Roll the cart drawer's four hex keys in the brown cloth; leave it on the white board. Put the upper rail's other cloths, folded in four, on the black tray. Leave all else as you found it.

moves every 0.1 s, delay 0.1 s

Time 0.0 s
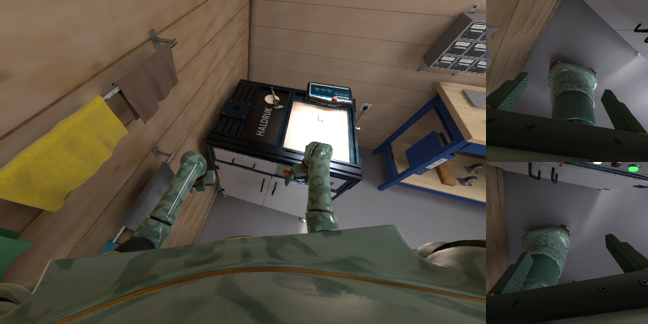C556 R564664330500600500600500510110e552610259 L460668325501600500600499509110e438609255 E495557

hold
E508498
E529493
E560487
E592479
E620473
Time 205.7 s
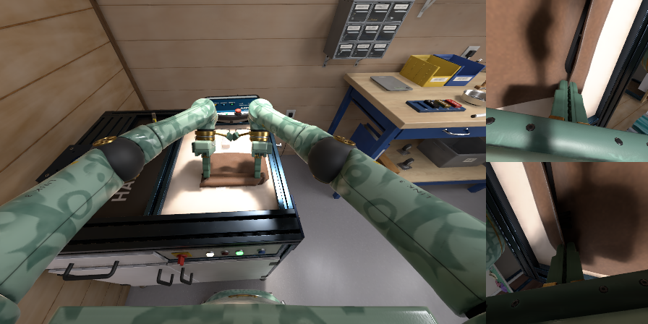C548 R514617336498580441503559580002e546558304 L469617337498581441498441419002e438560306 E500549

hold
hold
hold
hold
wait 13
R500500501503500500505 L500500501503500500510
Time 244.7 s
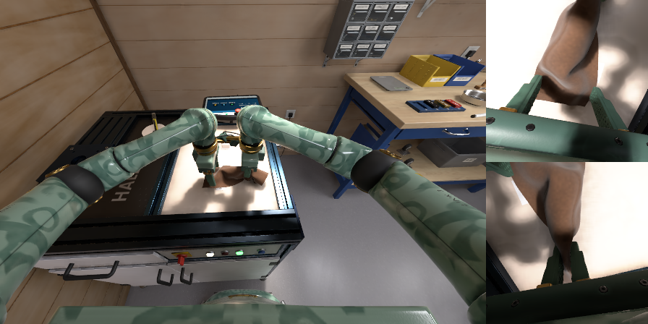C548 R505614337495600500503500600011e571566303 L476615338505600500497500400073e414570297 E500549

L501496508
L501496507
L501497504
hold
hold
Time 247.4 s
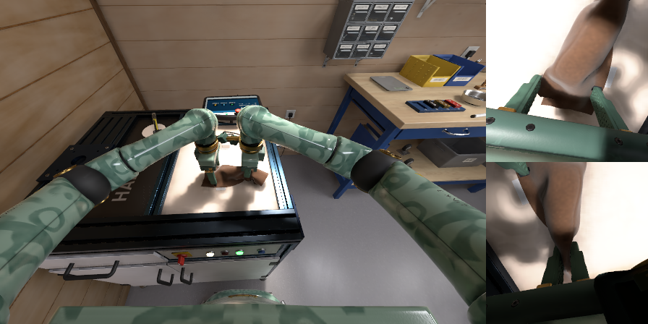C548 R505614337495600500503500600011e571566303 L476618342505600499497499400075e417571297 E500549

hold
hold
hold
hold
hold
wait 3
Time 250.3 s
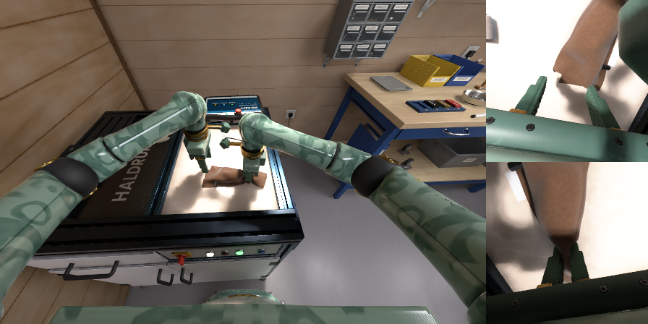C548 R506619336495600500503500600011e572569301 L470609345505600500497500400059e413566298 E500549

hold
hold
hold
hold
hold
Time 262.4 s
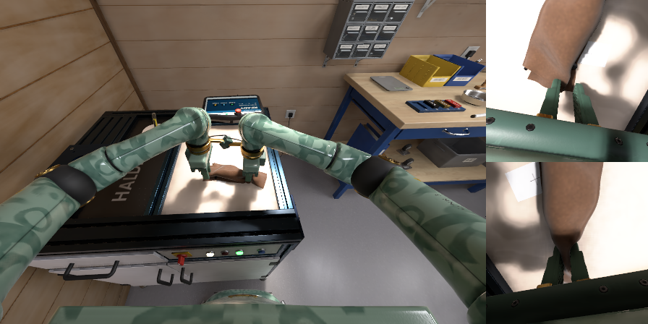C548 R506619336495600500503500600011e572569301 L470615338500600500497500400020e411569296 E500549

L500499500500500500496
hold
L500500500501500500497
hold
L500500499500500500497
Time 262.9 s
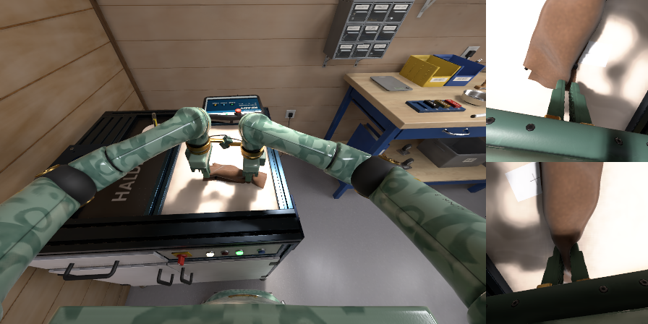C548 R506619336495600500503500600011e572569301 L470615338500600500497500400008e411569296 E500549

hold
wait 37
L500500499
hold
L500501498
L500501498
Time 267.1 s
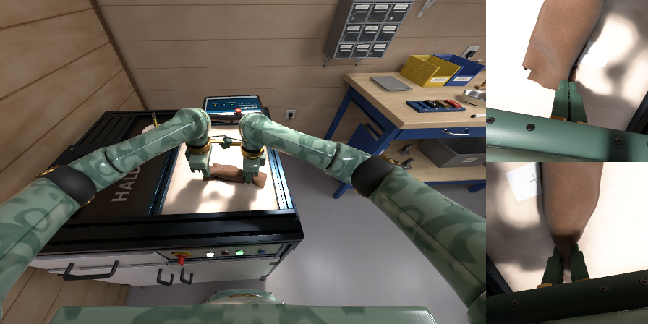C548 R506619336495600500503500600011e572569301 L470615338500600500497500400001e411570296 E500549

L499501498
L499502498
L500505499
L499508499
L499509499
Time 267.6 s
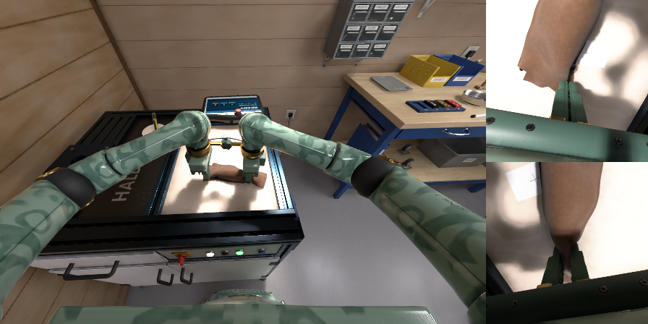C548 R506619336495600500503500600011e572569301 L470617337500600500497500400001e411571295 E500549

L499511499
L499509500
hold
hold
hold
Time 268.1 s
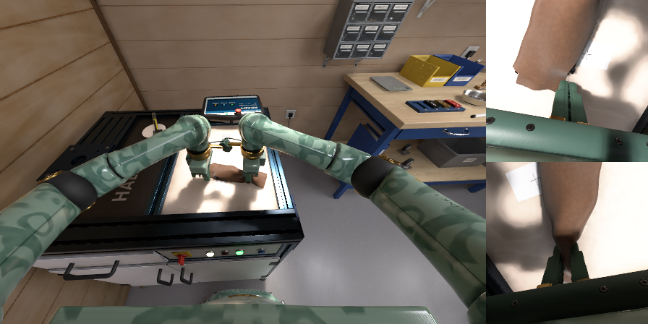C548 R506619336495600500503500600011e572569301 L469620337500600500497500400001e411572294 E500549

hold
hold
L499502497
L498502494
L498502493
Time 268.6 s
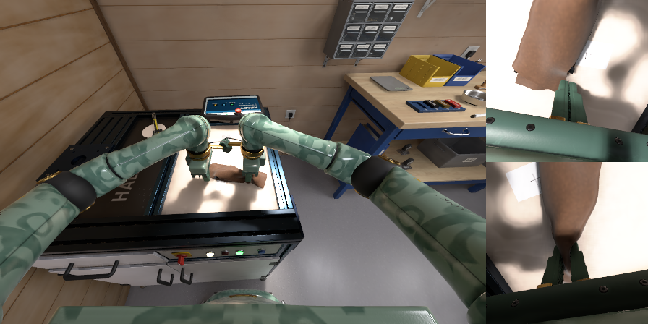C548 R506619336495600500503500600011e572569301 L469620336501600501497501400001e410572294 E500549

L498502493499500501495
L498502492
L497502492
L497502493
L498502493
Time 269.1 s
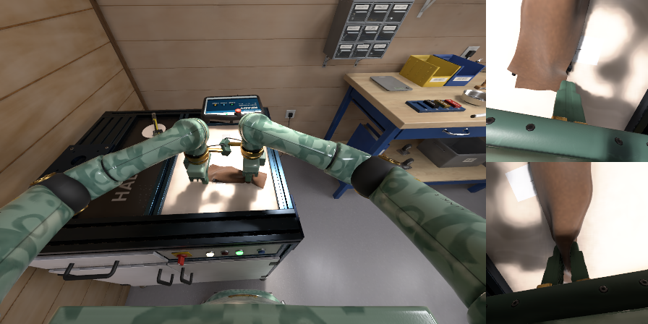C548 R506619336495600500503500600011e572569301 L468620333500600500497500400000e408572293 E500549

L498502493
L497502493
L497502493
L498502493
L498502495
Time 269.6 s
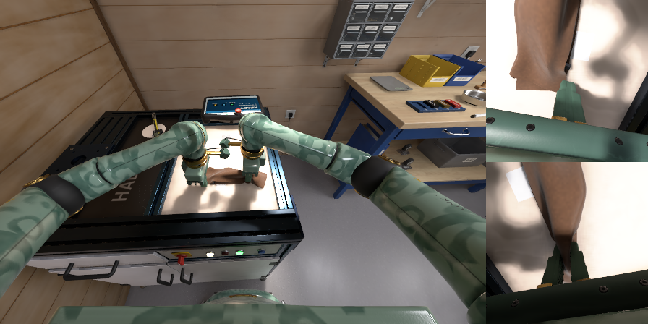C548 R506619336495600500503500600011e572569301 L468620329500600500497500400000e406572292 E500549

hold
hold
hold
hold
hold
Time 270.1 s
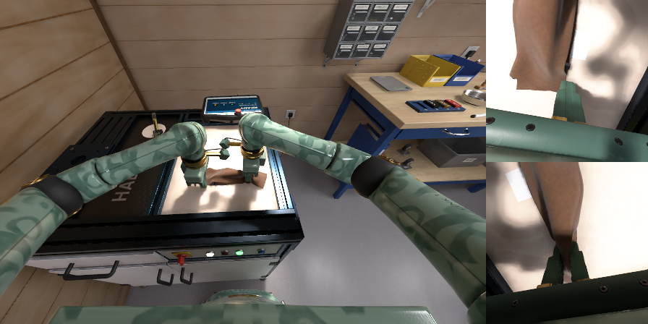C548 R506619336495600500503500600011e572569301 L467620329500600500497500400000e405572291 E500549

hold
hold
hold
hold
hold
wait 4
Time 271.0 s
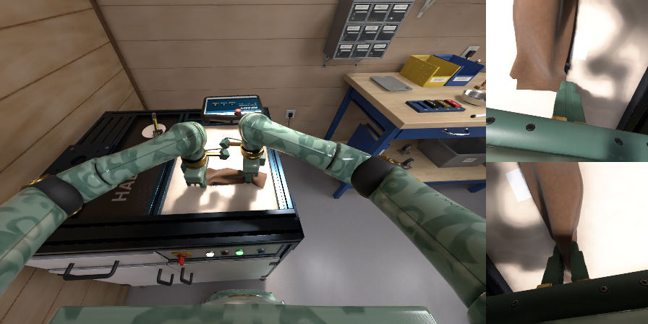C548 R506619336495600500503500600011e572569301 L467620329500600500497500400000e405572291 E500549

hold
hold
hold
hold
hold
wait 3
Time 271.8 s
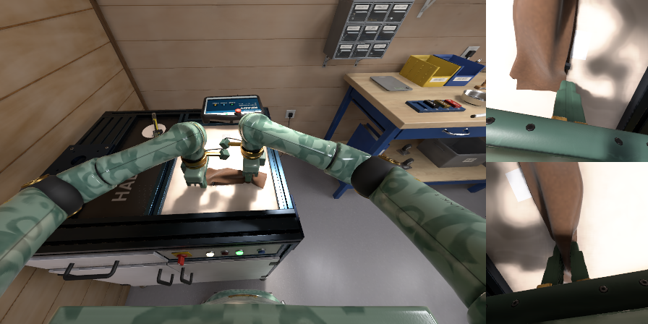C548 R506619336495600500503500600011e572569301 L467620329500600500497500400000e405572291 E500549

hold
hold
hold
hold
hold
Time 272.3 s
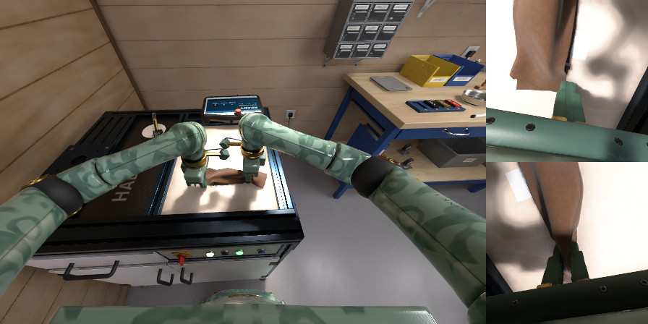C548 R506619336495600500503500600011e572569301 L467620329500600500497500400000e405572291 E500549

hold
L499498499500500500510
L499493499
L500490499
L501489500500500500523
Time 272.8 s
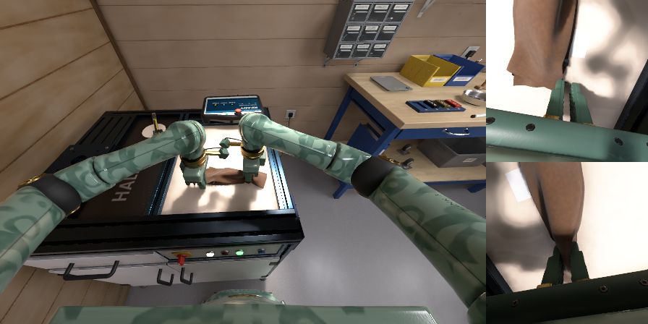C548 R506619336495600500503500600011e572569301 L467618329500600500497500400010e405571292 E500549

L504491501
L507492502499500499523
L508493503499500498500
L507493503500500497524
L507493502
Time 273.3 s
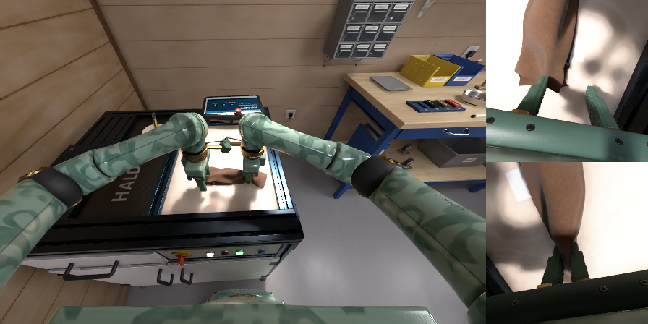C548 R506619336495600500503500600011e572569301 L470613330503600500497500400071e406569294 E500549

L507493502500500498500e505501502
L505496501
hold
L500500500
L500499500
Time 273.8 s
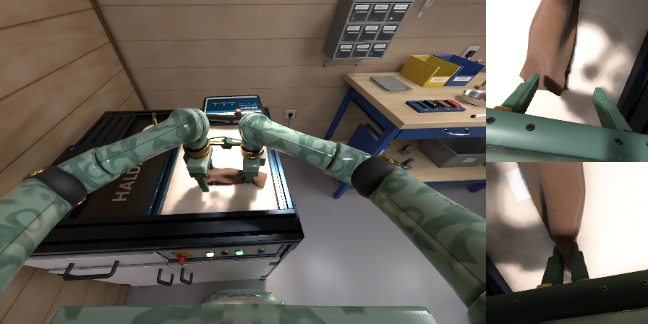C548 R506619336495600500503500600011e572569301 L473611330505600500497500400080e408569295 E500549

hold
hold
hold
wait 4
R500500500500500500509
R500499500
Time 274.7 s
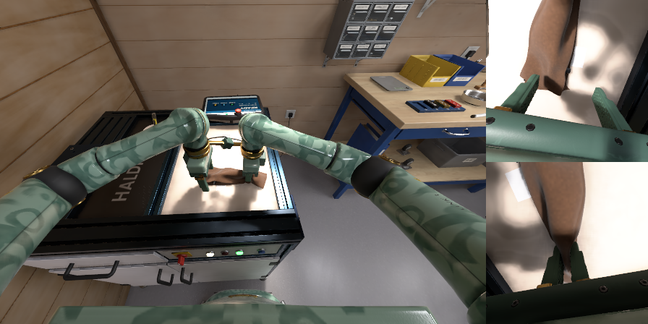C548 R506619336495600500503500600011e572569301 L473611330505600500497500400080e408569295 E500549

hold
hold
R500499499500500500510
hold
hold
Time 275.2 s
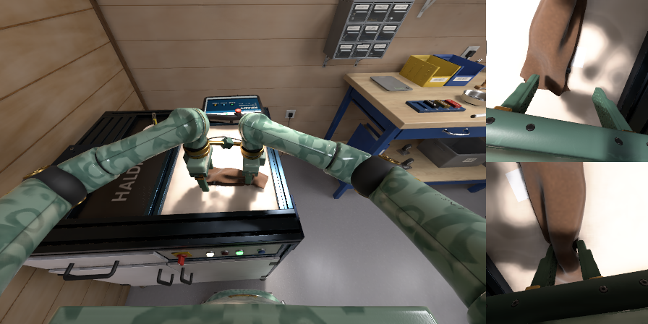C548 R506619336495600500503501600030e572569301 L473611330505600500497500400080e408569295 E500549

hold
R500499500501500501512
hold
R500498499500500500512
hold
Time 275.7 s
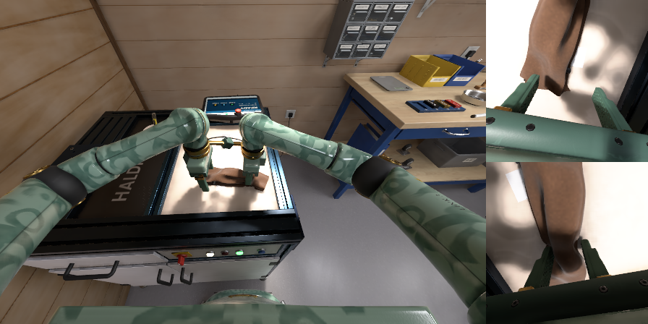C548 R506618336494600500503500600054e572569301 L472611330505600500497500400080e408569295 E500549

R500498500500500500512
R500498500
R501495499
R501490499
R502487499500500500504
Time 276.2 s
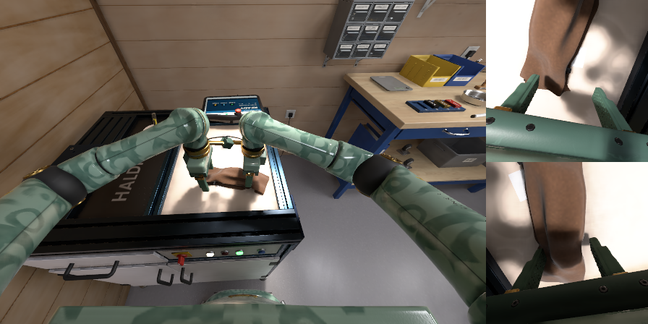C548 R506616336495600500503500600066e572568301 L473611330505600500497500400080e408569295 E500549

R502486499
R502485498
R502485498
R504488498499500499504
R510494496499500498500
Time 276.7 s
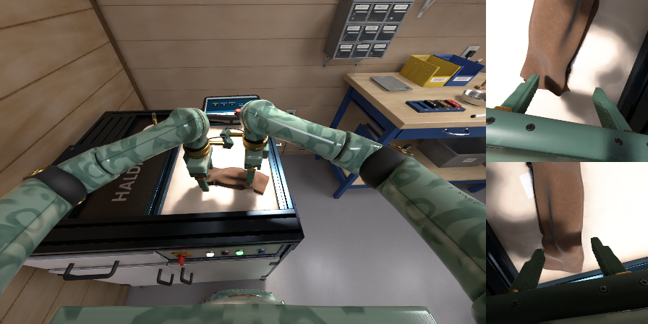C548 R507609336495600500503500600074e574563303 L473611330505600500497500400080e408569295 E500549

R515498495500500497500
R516499494500500496500
R512498495500500497500
R506499498
R502500499500500499503
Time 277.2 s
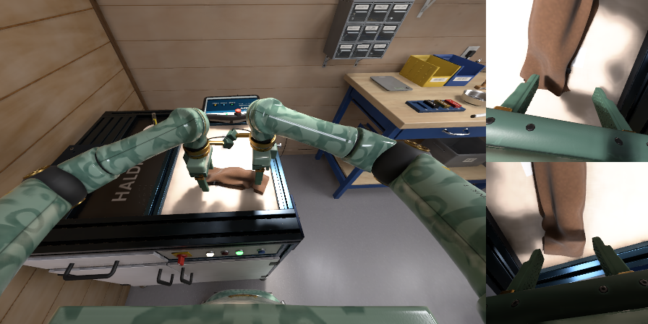C548 R514607334500600500503500600074e579560303 L473611330505600500497500400080e408569295 E500549

hold
hold
hold
hold
R494500497500500501491 L499500500500500500490
R488500494500500502483 L498501500500500500480
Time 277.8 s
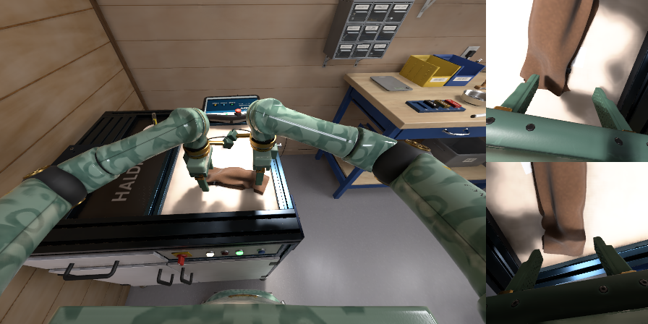C548 R514608333500600500503500600076e579560303 L472611330505600500497500400080e408569295 E500549

R486500492500500502500 L497501499
R487501492500500502492e492506500 L497501499500500500490
R487501493 L497501499
R487500493500500502492 L497501500500500500490
R487500492 L497501500
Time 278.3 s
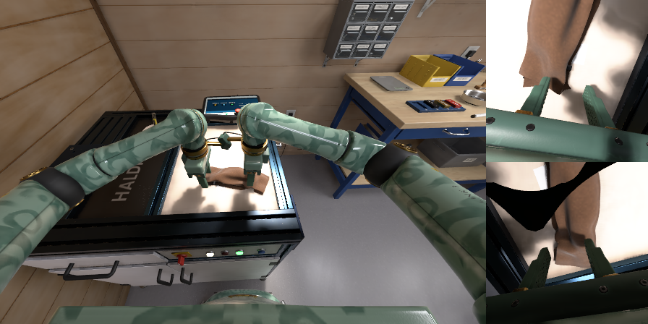C548 R506608330497600500503500600044e576562303 L471612330505600500497500400040e407569294 E500549

R488502492500499502497 L498501499500500500497
R491505495 L499502499
R494507498500500500496 L499504500501500500497
R496509500 L499505501
R496509500500500500497 L500504500
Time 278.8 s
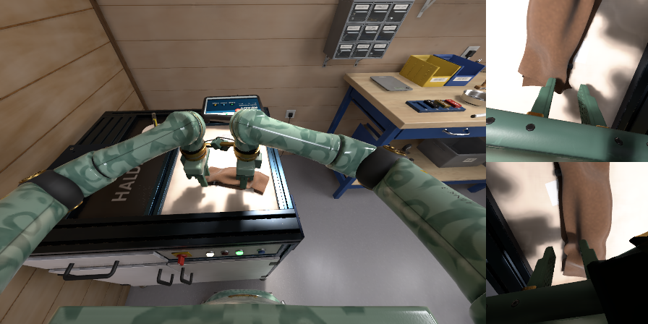C548 R501611327495600500503500600037e572564303 L470614331505600500497500400034e406570293 E500549

R496509499 L500504499
R496509499 L500505500
R497508500 L500505500
R499507500 L500505500500500500497
R501507499 L500505499
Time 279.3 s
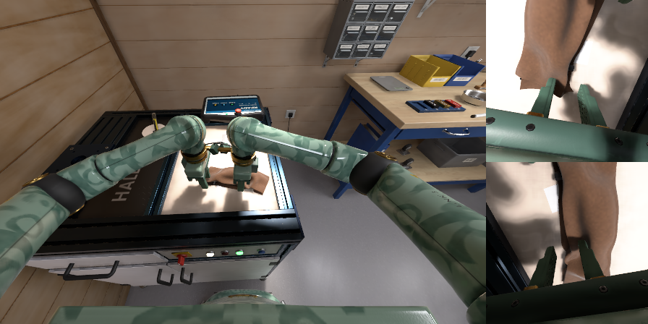C548 R499616327495600500503500600034e570567302 L470616331505600500497500400034e406572292 E500549

R501506499 L500504499
R500503500 L500502499
R500501500 L500501500
hold
hold
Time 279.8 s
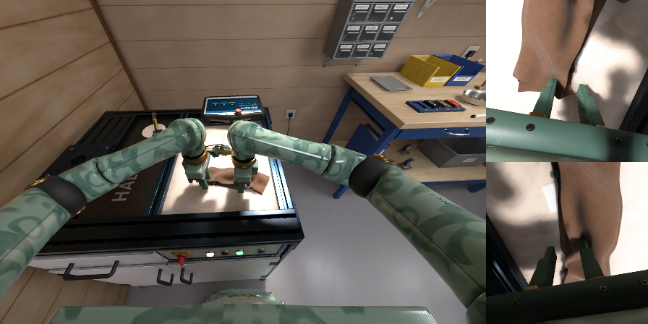C548 R500618327495600500503500600034e570569301 L470618331505600500497500400031e406573292 E500549

hold
hold
hold
hold
hold
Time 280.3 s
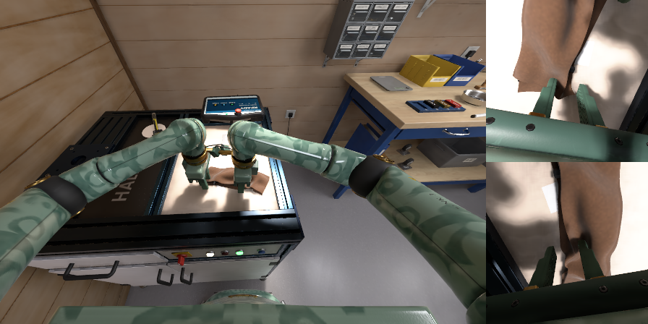C548 R500618327495600500503500600034e570569301 L470618331505600500497500400031e406573292 E500549

hold
hold
hold
hold
hold
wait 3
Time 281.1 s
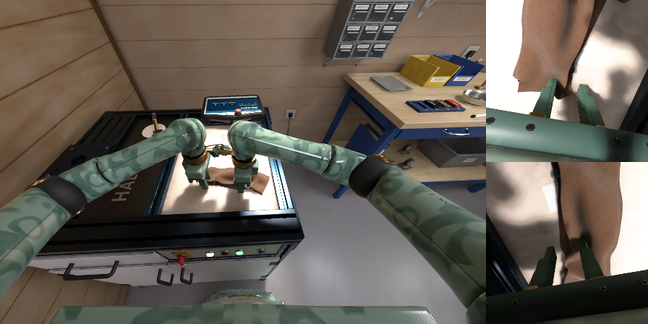C548 R500618327495600500503500600034e570569301 L470618331505600500497500400031e406573292 E500549

hold
hold
hold
hold
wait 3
R500501500 L500501499
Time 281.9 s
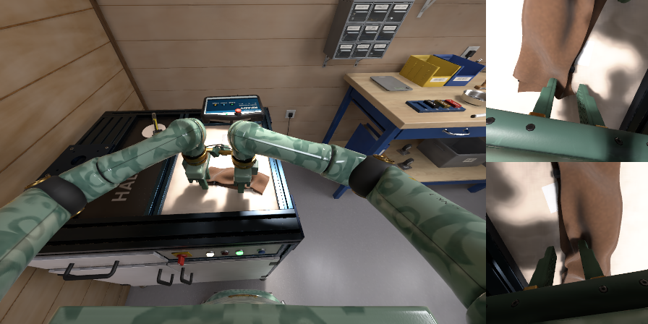C548 R500618327495600500503500600034e570569301 L470618331505600500497500400031e406573292 E500549

R500502500500500500497 L500502500
R500503501 L500503500
R500503501 L500502500
L500501500
hold
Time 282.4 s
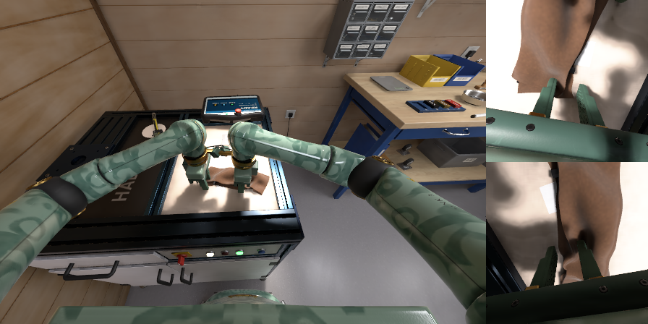C548 R500619328495600500503500600031e570570301 L470619331505600500497500400031e406574291 E500549

hold
hold
R500500501500500500497 L500501500499500500495
R500500502500500500492 L500501501499500500491
R500500502 L500501501500500500500
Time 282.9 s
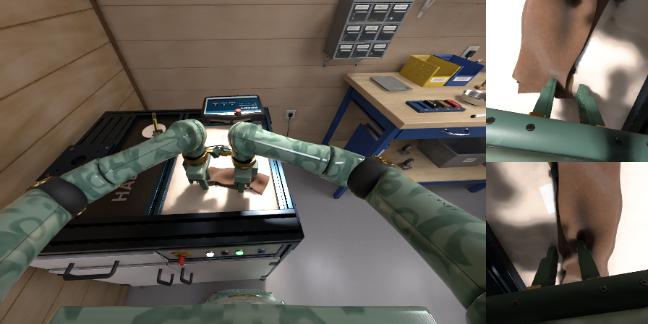C548 R500620328495600500503500600028e570570301 L470619331505600500497500400031e407574291 E500549

R500500502500500500496 L500500501500500500496
R500500502 L500500501
R500500502500500500495 L500500502500500500496
R500499502 L500500502
R500499502500500500497 L500500501500500500496
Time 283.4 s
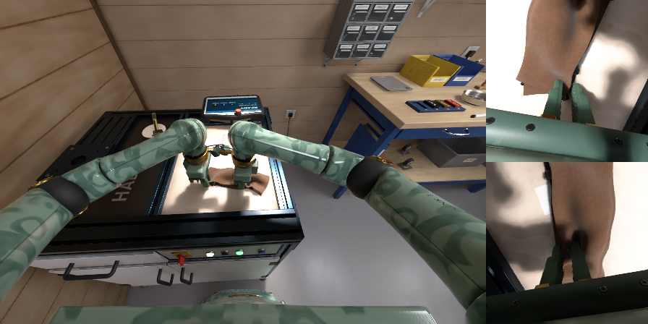C548 R500620329495600500503500600014e569570301 L470619332505600500497500400014e407573292 E500549

L500500501
R500500501500500500497 L500500501500500500497
L500500501
R500500500500500500497 L499500501500500500497
R500500501 L499500502
